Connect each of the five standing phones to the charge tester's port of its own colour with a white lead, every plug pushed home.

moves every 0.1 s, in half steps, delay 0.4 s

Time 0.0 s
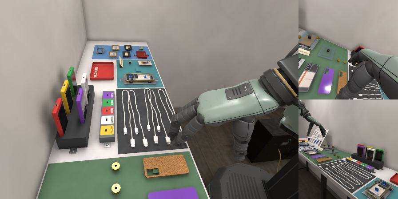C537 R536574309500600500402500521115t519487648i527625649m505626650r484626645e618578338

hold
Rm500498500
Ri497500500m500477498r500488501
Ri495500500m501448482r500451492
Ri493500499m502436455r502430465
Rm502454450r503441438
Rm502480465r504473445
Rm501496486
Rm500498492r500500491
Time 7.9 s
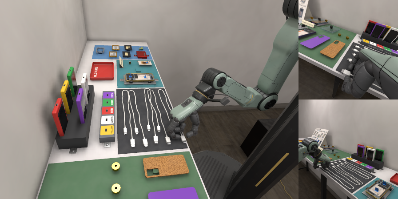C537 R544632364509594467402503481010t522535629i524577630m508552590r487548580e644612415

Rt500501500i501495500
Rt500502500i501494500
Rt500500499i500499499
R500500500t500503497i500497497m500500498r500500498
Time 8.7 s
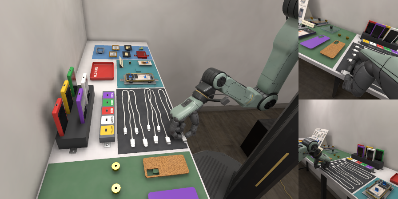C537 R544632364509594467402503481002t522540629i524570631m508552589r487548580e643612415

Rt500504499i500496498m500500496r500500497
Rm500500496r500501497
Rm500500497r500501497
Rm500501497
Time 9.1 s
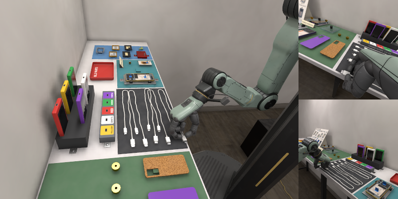C537 R544632364509594467402503481002t522540628i525569631m508553584r487549575e643612415

Rr500501498
hold
hold
hold
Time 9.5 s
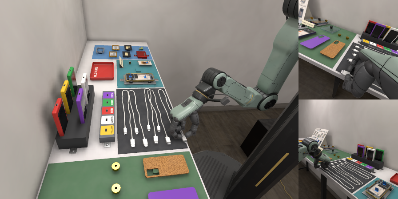C537 R544632364509594467402503481003t522539629i524569631m508553579r487550571e643612415

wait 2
R500498500
R500494500
R500490500
R500484500
R500480500
R500480500
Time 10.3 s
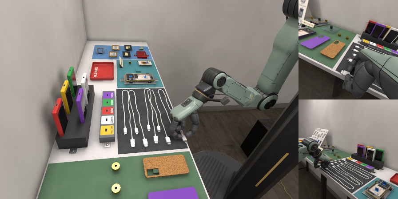C537 R544631364509594467402503481003t522539629i524569631m508554579r487550570e643612415

R500484500
R500490500
hold
R500500500
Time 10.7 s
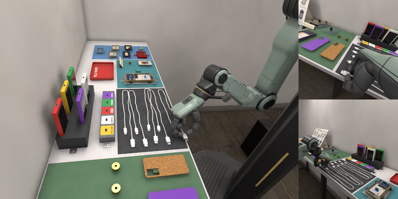C537 R544627364509594467402503481003t522539629i524569631m508554579r487550570e642612414

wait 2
R493484505505494507500t501506497i501494497
R485466511511488515500t501507497m500500498r500501499
R471454523520478526500i501493497r500501498
R455454533526470537500
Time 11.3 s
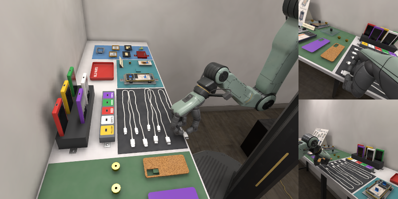C537 R544626364509594467402503481003t522539629i524569631m508554579r487550570e641612414

R442458543533466542500t501508497m500500499
R434464549533464545500t502509496i502492495
R431472552533464545500t502511495i502490494
R431476552531466544500t502513494i502488493
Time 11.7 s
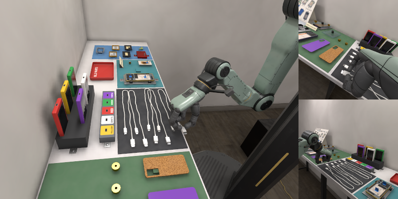C537 R538619368498598478406491468003t522539629i524569631m508554577r486551569e636613412

R433480551530468543500t501514493i502487493
R433486551530468543500t502515493
R432488548529470540500
R432492548528472538500
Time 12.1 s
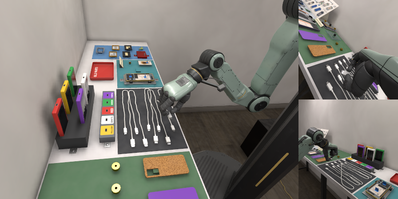C537 R520611381465594499428472437003t522539629i524569631m508554576r486551568e630613411

R432492548526472537500
R432496548526472534500
R432498548526472534500t502513494i503488493m500501499r500501499
R429502548526472537500t502514493i503487492
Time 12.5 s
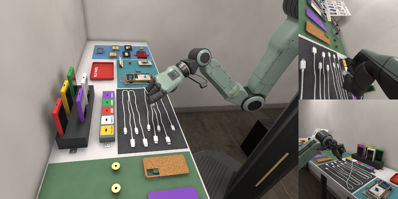C537 R506607391441580506451470418002t522540629i524569631m508554576r486551568e624612412

R425504547525474536500t501510495i502490495
R424508546525474533500t501506497i500493496
R422514545524476530500t501507497
R417522541518482522500
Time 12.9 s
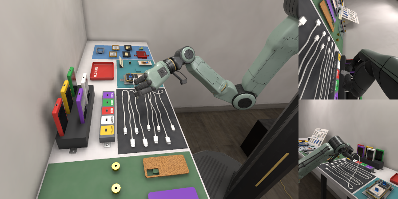C537 R490606402420560505478478405002t522540629i525569631m508554576r486552567e614611415

R417528535511488515500t500509496i501491496
R435530522506494508500t501511495i502490495
R460528508t501512494i502489494
R484520500t501513494i502487493
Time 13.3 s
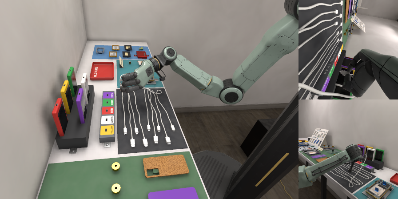C537 R472608412408539497500492400003t523540629i524569631m508555575r486552567e599607421

R498510499t502515493i503486492
R501506498t501513494i502487493
R500504500t501510495i502491495
Rt501508496i502492496
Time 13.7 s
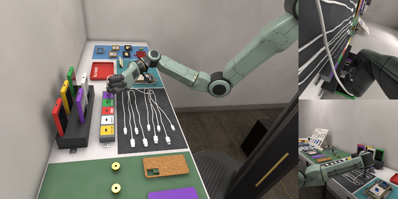C537 R459614416406534494505496400003t522540629i524569632m508555575r486552567e591603424

hold
R500500500
Ri501492496
hold
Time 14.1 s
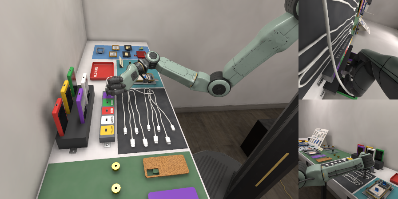C537 R459615416406534494504496400003t522540630i524569632m508555575r486552567e591603424

hold
R502506504498498496500
R503510505496494492500
R502508504
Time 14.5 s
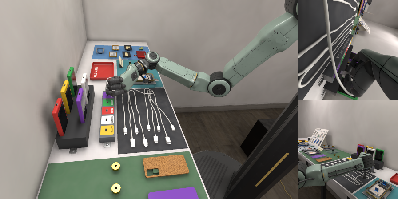C537 R459615416406534494504496400003t522540630i525569632m508555575r486552567e591603424

R500506503497498497500
hold
hold
hold
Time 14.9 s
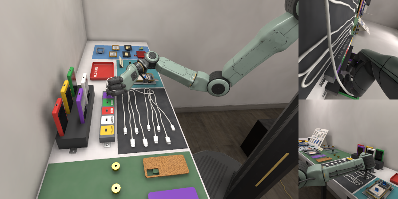C537 R460616416408537492507494400003t522540630i525569632m508555575r486552567e589603425

R501504498502500501500
R501506498503500503500
R501504498
R503504500
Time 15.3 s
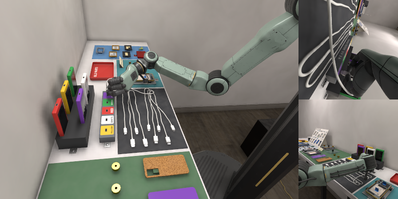C537 R460617416408538491507493401003t522540630i525569632m508555575r486552567e589602425

hold
R500504500
hold
R499502502
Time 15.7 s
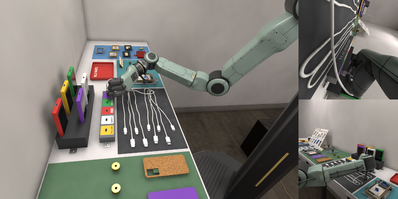C537 R460618416407537491507494400003t522540630i525569632m508555575r486552567e590603425

R500502500
R501504498
R500504500
Rt501509496
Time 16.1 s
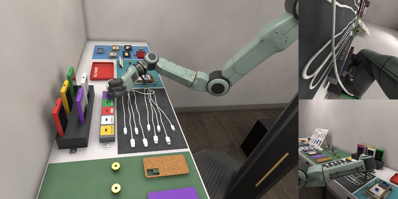C537 R460618416407537491507494400003t522540629i525569632m508555575r486552567e590603425

Rt501510496i501490495
R500504500t502512495i502489494
Rt502513494i502488493
Rt502514493i503486492
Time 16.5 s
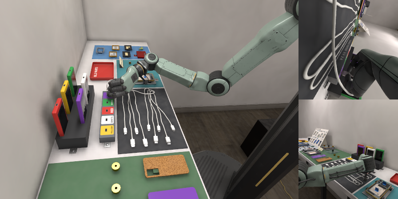C537 R460619416407537491507494400003t522540629i525569632m508555575r486552567e590603425

Rt502516492i503485491
hold
Rt503518490i504483489m500499501r500499501
Rt504526484i505476483
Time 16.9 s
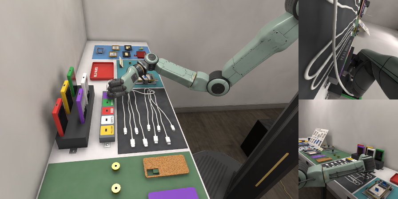C537 R460619416407537491507494400003t521540630i524569632m508555575r486552567e590603425

R499502502496500499500t505527483i506475482
R499504502t505528483
R500506500r500500499
R500508500
hold
